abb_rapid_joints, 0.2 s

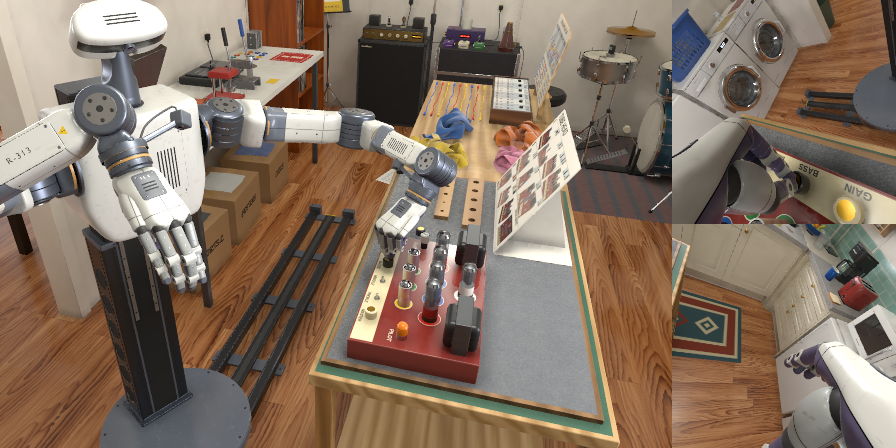R joints 106 45 -71 111 77 -98 62, 523 -167 335, 0 0 -100, 100 0 0, 96, tips 15 -12 123, 21 106 124, 4 106 125, -13 107 122, -28 104 102. L joints 70 65 -67 83 118 -88 -82, 506 353 97, 0 0 -100, 15 99 1, 0, tips 14 -41 124, 17 -50 125, 6 -45 63, -10 -42 56, -22 -42 51. Torso joints 702. Base. Camera 1146 -461 788, -61 61 -51, 70 71 2
T_ROB_R: MoveAbsJ [106.0,45.2,-71.4,110.6,77.4,-98.1,62.1], vmax, fine, tool0;
T_ROB_R: g_MoveTo 96.0;
T_ROB_R: Set_thumb [14.9,-12.0,123.1];
T_ROB_R: Set_index [21.1,105.6,124.2];
T_ROB_R: Set_middle [4.0,106.3,125.3];
T_ROB_R: Set_ring [-12.5,106.7,121.6];
T_ROB_R: Set_little [-28.1,104.4,102.2];
T_ROB_L: MoveAbsJ [70.4,64.8,-67.3,83.2,117.6,-88.4,-81.7], vmax, fine, tool0;
T_ROB_L: g_MoveTo 0.0;
T_ROB_L: Set_thumb [14.2,-41.1,124.1];
T_ROB_L: Set_index [16.8,-49.8,125.1];
T_ROB_L: Set_middle [6.4,-45.1,62.9];
T_ROB_L: Set_ring [-9.9,-42.2,56.2];
T_ROB_L: Set_little [-21.7,-41.6,51.2];
Set_torso [701.5];
Set_base [0.0,0.0,0.0];

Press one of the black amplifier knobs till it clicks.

T_ROB_R: MoveAbsJ [105.9,45.1,-71.5,110.4,77.3,-98.1,62.0], vmax, fine, tool0;
T_ROB_L: MoveAbsJ [70.0,64.6,-67.4,82.7,117.6,-88.2,-82.1], vmax, fine, tool0;
T_ROB_L: Set_thumb [17.7,-60.7,116.3];
T_ROB_L: Set_index [20.9,-30.5,116.2];
T_ROB_L: Set_middle [6.4,-45.1,62.8];
T_ROB_L: Set_ring [-10.6,-41.9,56.4];
T_ROB_L: Set_little [-21.3,-41.6,51.1];
Set_base [-0.1,0.1,0.0];
